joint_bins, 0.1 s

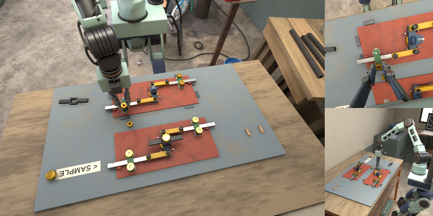R joints 45 40 43 107 -37 47 -167, 492 -99 77, 0 0 -100, -8 100 0, 22. Torso joints 323. Base. Camera 863 -27 615, -51 12 -85, 20 98 2

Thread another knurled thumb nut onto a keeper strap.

128 130 129 128 125 128 130 22 129 128 128 128
